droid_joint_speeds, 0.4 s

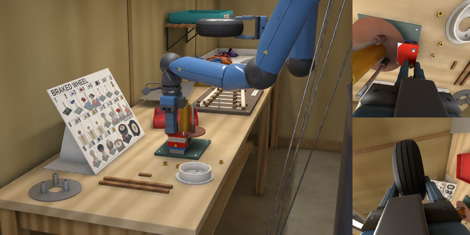R joints 84 -8 124 89 -87 26, 334 -493 402, 100 5 0, 0 0 -100, 68. L joints -22 17 79 0 -96 -164, 506 40 99, 0 0 -100, 12 99 0, 18. Torso joints 818. Camera 179 1456 556, 21 -94 -28, -98 -21 -1

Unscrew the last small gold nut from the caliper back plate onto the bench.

[0.00, 0.00, 0.00, 0.00, 0.00, 0.00, 0.39, 0.00, 0.00, 0.00, 0.00, 0.00, 0.00, 1.00, 0.000]
